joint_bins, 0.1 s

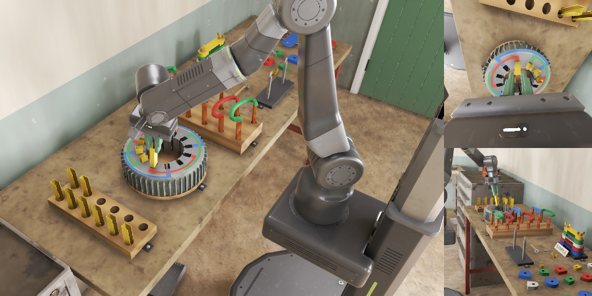R joints -37 28 95 -13 53 -61, 486 192 169, 17 -10 -98, 95 26 13, 13. Torso joints 431. Base. Camera -65 776 891, 37 -64 -67, -84 -54 5

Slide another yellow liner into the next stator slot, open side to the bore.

128 129 126 131 131 126 23 128 128 128 128
